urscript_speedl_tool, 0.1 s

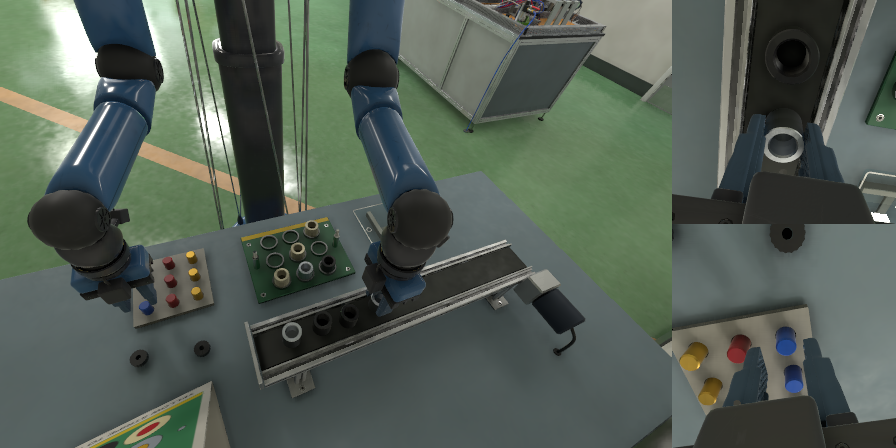R -297 550 249, 0 100 0, -92 0 -39, 32. L 137 496 248, 0 100 0, -39 0 92, 31. Base. Camera 614, 9 76 64, 99 -12 0

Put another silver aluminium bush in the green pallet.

speedl(in_tool([0.000, 0.000, 0.000, 0.00, 0.00, 0.00]), a=5) # right
rq_move(169) # right
speedl(in_tool([-0.004, 0.009, -0.013, 0.00, 0.00, 0.00]), a=5) # left
rq_move(254) # left
set_base([0.000, 0.000, 0.00])
